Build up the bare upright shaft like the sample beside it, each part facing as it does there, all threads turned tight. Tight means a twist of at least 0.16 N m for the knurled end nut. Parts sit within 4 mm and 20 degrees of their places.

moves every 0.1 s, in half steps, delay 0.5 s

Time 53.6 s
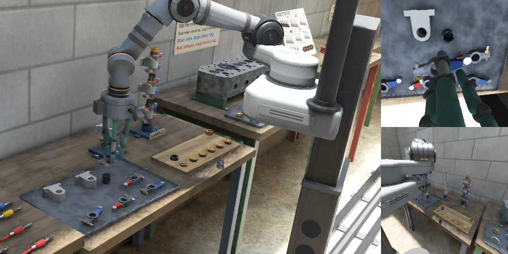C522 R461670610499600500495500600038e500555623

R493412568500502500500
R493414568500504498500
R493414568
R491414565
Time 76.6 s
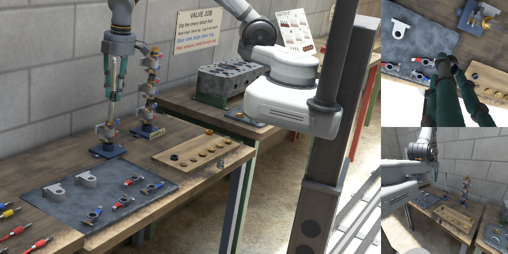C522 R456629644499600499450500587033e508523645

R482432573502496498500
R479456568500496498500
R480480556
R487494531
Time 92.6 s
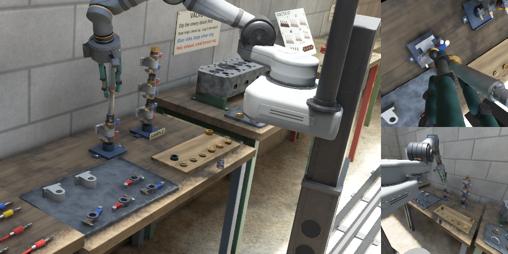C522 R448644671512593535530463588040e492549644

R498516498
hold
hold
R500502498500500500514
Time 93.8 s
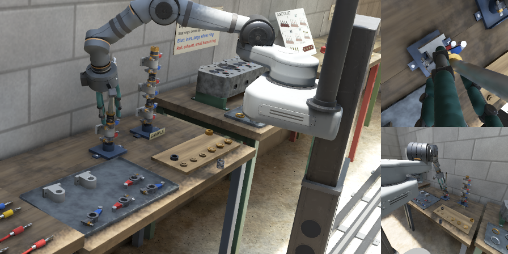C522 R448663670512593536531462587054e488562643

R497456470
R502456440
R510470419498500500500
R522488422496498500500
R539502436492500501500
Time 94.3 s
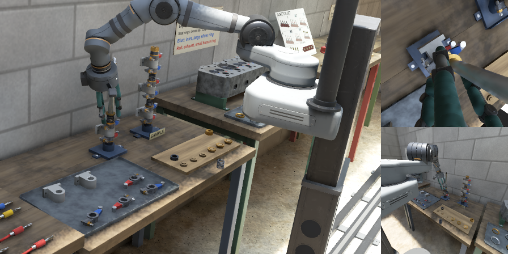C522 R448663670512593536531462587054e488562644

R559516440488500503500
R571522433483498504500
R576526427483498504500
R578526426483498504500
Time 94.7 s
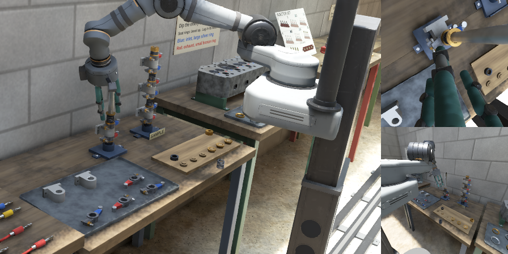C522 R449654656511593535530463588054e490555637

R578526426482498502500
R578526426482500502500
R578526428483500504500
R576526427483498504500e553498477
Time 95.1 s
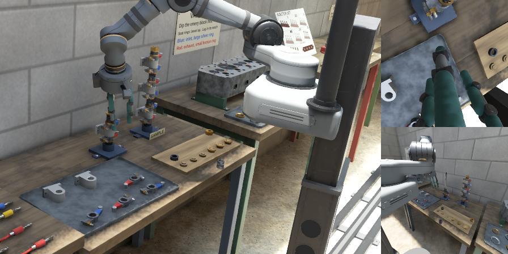C522 R462658642508596527530472591054e499549633

R571526433486498503500
R562530442486498501500
R543554456488500503500
R525576474488500503500
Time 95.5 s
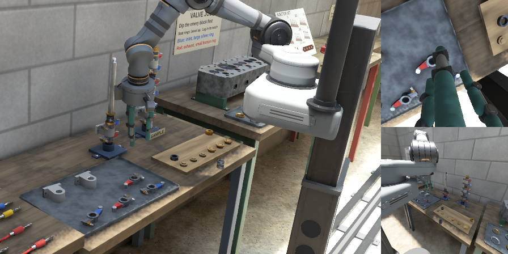C522 R479664626504599516530484594054e509545628

R513576487490498501500
R502560496
R498534500496500502500
hold
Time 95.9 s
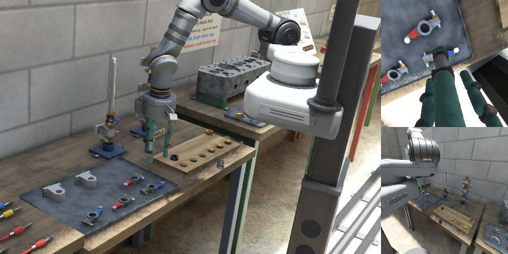C522 R495672612501600505529495595054e520547621

hold
R502500500
R500504500
R502524504
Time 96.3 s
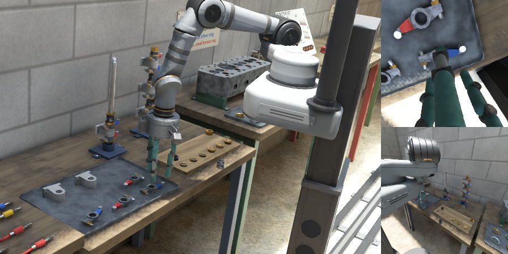C522 R496685610500600501529499596054e517557620

R503542508
R503548506
R500540502
R500524500
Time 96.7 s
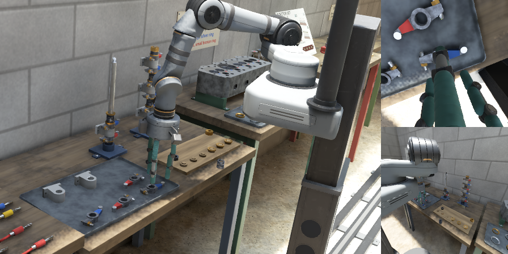C522 R496685610500600500529500596054e517557621

R498506500500500500500
R500500500
hold
R500500500500500500481
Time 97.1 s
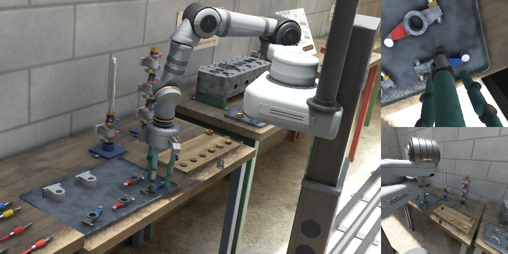C522 R497695611500600500529500596054e515565620

hold
hold
hold
hold
hold
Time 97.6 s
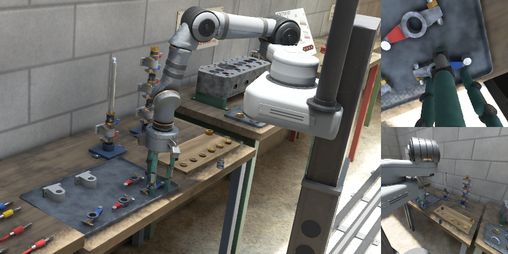C522 R497696611500600500529500596054e515566620

R500496500
R500472500500500500496
R500446502
R493426513500498500500
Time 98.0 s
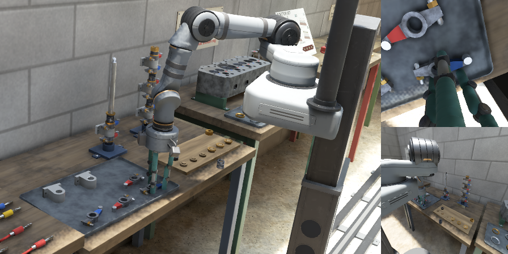C522 R497696611500600500529500596039e515566620

R483418526500496500500e513436531
R472418541500494500500
R466418553502494498500
R464416557502494498500
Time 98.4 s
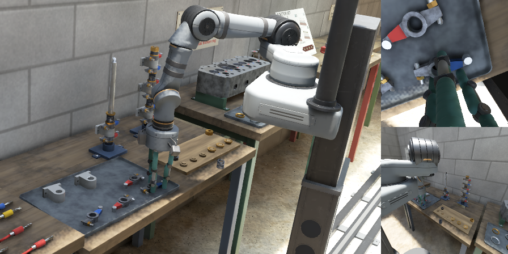C522 R497694611500600500529500596038e515564621

R462414556500494500500
R462412556500494500500
R464414557502492500500
R462414556502492500500
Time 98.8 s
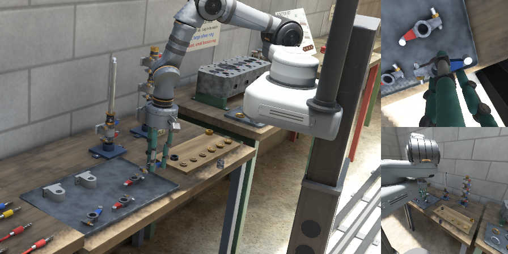C522 R493677617499600500526500597038e518550627

R460414556502494500500
R460414558502494500500
R462414558502494500500
R462414556500492500500
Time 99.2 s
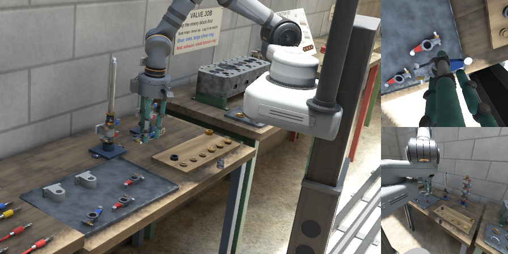C522 R485658629500600499521501598038e520536638

R462414556500492500500
R462414556502494500500
R462414556502494500500
R462414556502492500500
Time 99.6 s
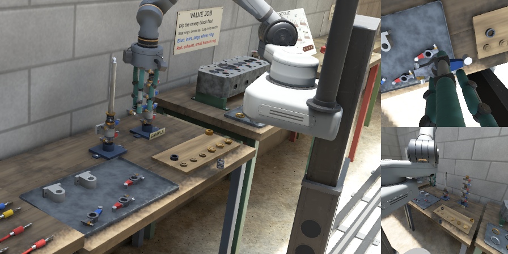C522 R477639641500600500516500599038e522527646

R462416558502492500500
R453428564502494500500
R447442565500494500500
R450464557
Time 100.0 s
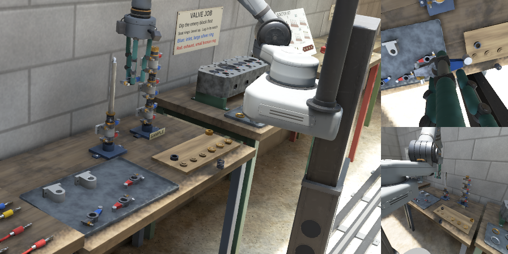C522 R469619654500600500511500599038e523521653

R459482546502496500500
R477494524
R493498507
hold
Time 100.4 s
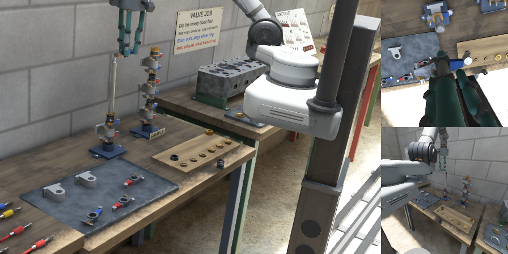C522 R460601667500600500505500600038e518521657

hold
R502520500500492500500
R504540500500484502500
R506550503500484502500e515512514
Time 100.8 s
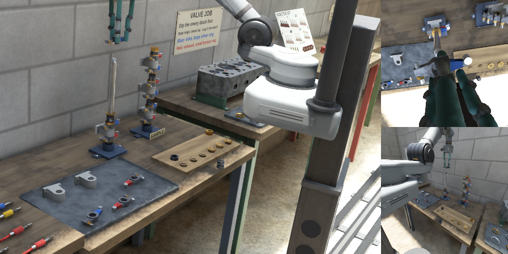C522 R451596677500600499502501600038e508527660

R506548503498488502500
R502544502498492502500
R500538500
R500528498
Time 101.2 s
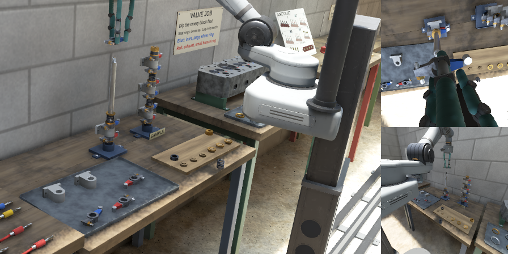C522 R451597677500600500500500600038e508527660

R500522500
R500528500
R500538502498500504500
R502544502493500509500
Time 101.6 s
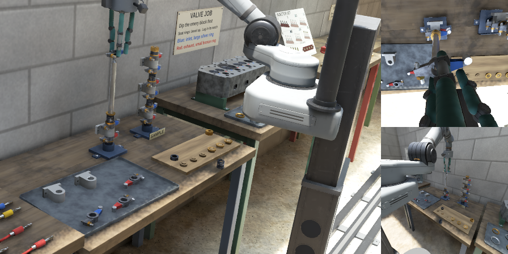C522 R452609677499600499490501599038e510530663

R504548504488500517500
R506550505484500522500
R506552505483500524500
R504554504483502524500
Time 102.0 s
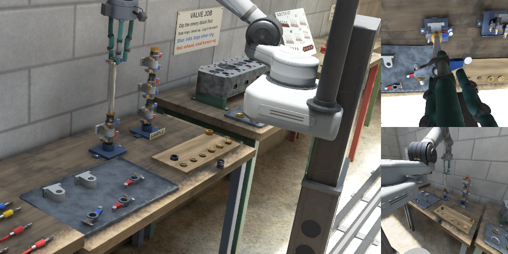C522 R452615677498600499490501599039e510532663

R504554504484502522500
R502554504484500522500
R502554504484500522500
R502556504488500517500
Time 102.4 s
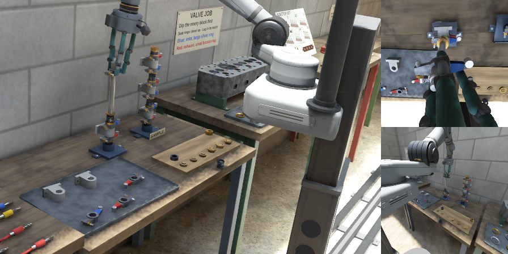C522 R452627677485598489489509599038e518534670

R502560504493500511500e514554518
R500572502
R500578502
R498560502
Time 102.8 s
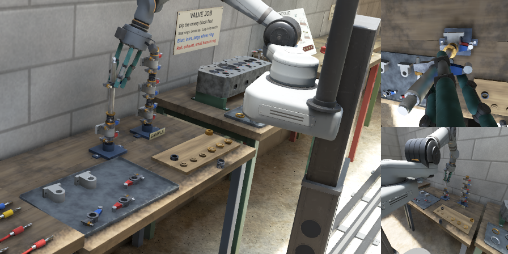C522 R453637677470593479487518598038e523539675

R500536502
R500514502
hold
hold
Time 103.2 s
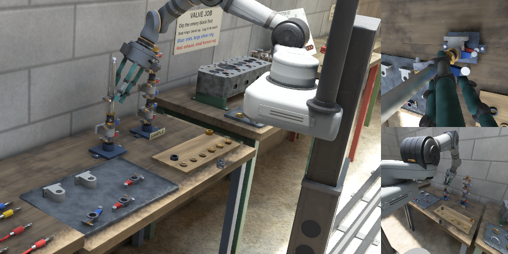C522 R453651677462589473486523596038e525551679

hold
R500500502500500502514
hold
hold
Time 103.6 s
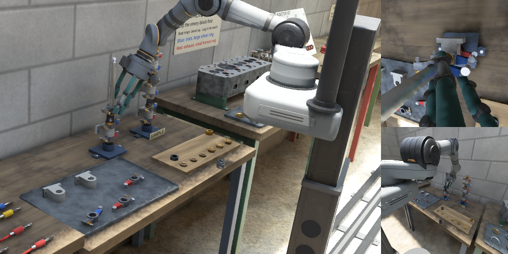C522 R453661677462588473485523596038e524558680

hold
hold
hold
hold
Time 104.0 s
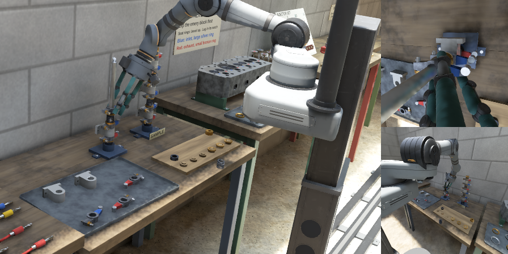C522 R453661677462588473485523596038e524558680

hold
R511480507
R526460519
R549456533500502498500
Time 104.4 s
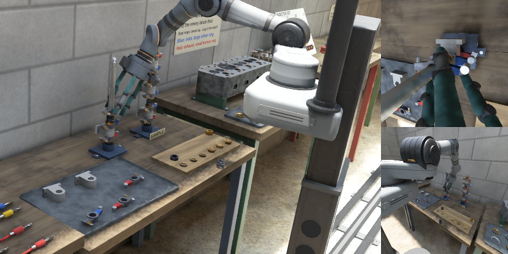C522 R453661678461588473485523596052e524558681

R561464536500502498504
R549466515498506496500
R530464485497514492500
R511460451497520488500
R501456432497526486500
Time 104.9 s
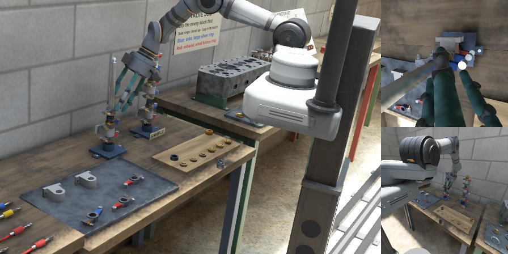C522 R456656680461588473485523596052e527554681

R494458419498530484500
R493462415498530484500
R493470415498532484500
R491478415498534484500
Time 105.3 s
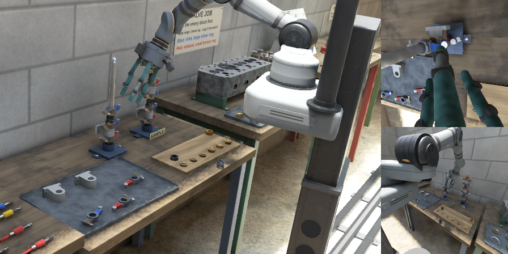C522 R466647682463589475494524597056e535542679

R487488414497534486500e474478439
R485498414499534488500
R483510414499534488500
R481520414499534488500
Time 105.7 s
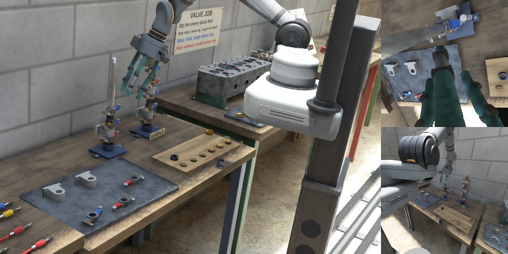C522 R465638664468593482518525595056e532529666

R477532413501534488500
R475542413501534490500
R474552417501534490500
R472560421503532492500
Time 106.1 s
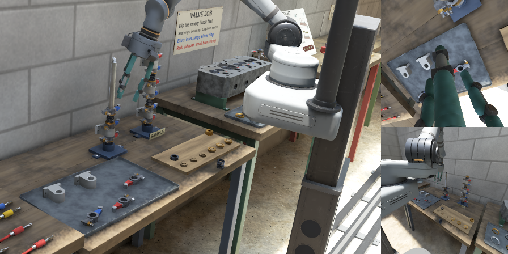C522 R463636648473596488541523588056e527526655

R471566427503530494500
R473572433503528494500
R474578441502526496500
R475584451502524496500e461584452
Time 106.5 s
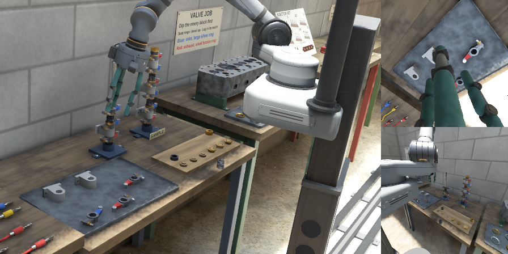C522 R458644627481598496566516573056e512532637

R479592466502524496500e462590460
R486594482502524498500
R491580493502520500500
R494558499502514500500
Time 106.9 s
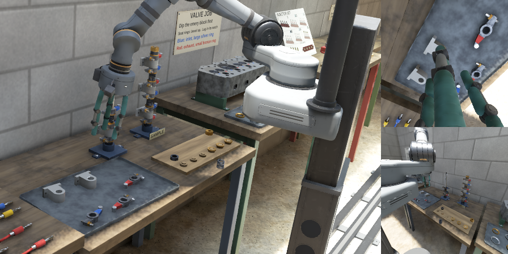C522 R452657613486599501580511559056e502542625

R498528502
R500508502
hold
hold
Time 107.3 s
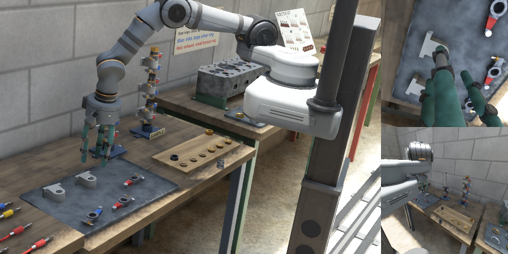C522 R448679605491599507590506542056e492564615

R499514506
R501528510
R501534508
R500534502
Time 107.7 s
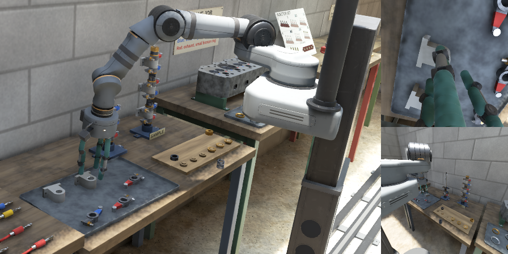C522 R447685605491599508592505538056e491567614

R500532500
R500526500
R500514500
hold
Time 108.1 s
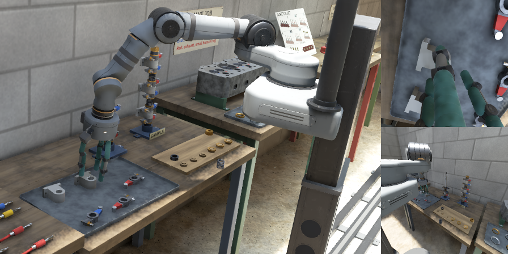C522 R448688606491599508592505538056e490570615

R500500500
hold
R500500500500500500483
hold
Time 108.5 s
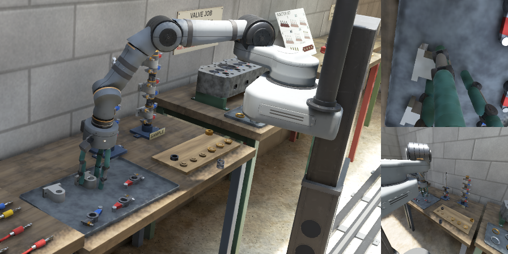C522 R447694606491599508592506538056e490575614

R500500500
hold
hold
hold
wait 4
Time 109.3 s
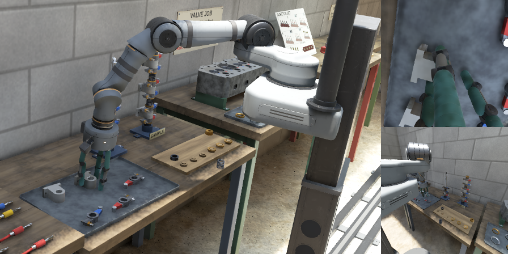C522 R448695606491599508592506538056e490576614

R500496500500502500495
R500472500
R500444502
R503422510500498500500
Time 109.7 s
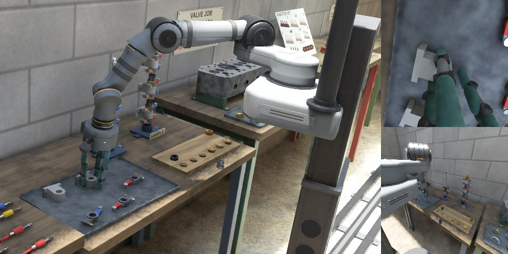C522 R447695606491599508592506538043e490576614

R508410521
R511402531
R512400539
R512398543500498498500
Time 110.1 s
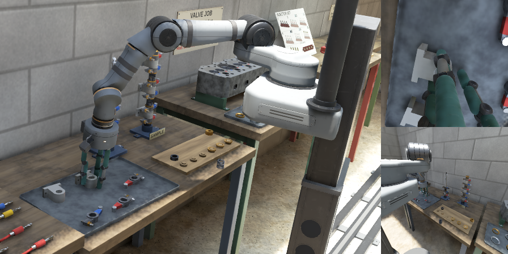C522 R447691606490599508592506538043e491571615

R511398545
R514398544
R514398544
R514398544502498498500
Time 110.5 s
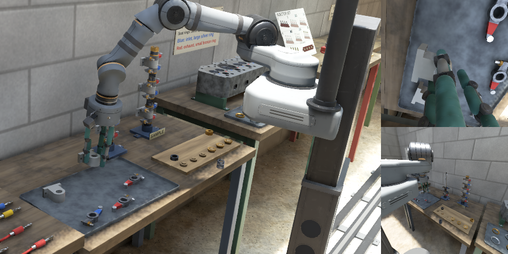C522 R449671611490599507592507539043e496553621

R514398544
R512398543500498500500e545448535
R511398545500498500500
R513396546
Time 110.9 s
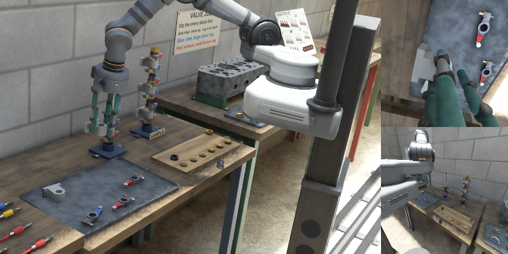C522 R452649621490599507592506539043e504535629

R511398545
R507406553502498498500
R501414566
R493434584
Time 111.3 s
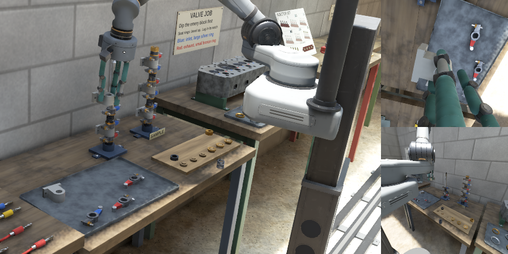C522 R455627630490599507591507541043e514523637

R486454597500498500500
R481470605
R479480604
R481488587
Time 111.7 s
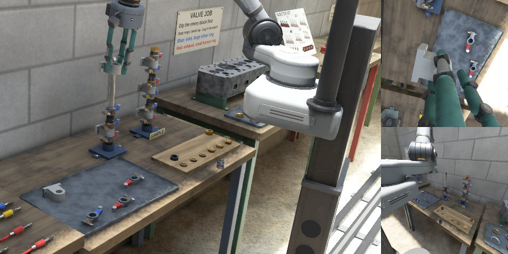C522 R457608639490599507591506542043e520516641

R485494563
R491498533
R497498510502498500500
hold
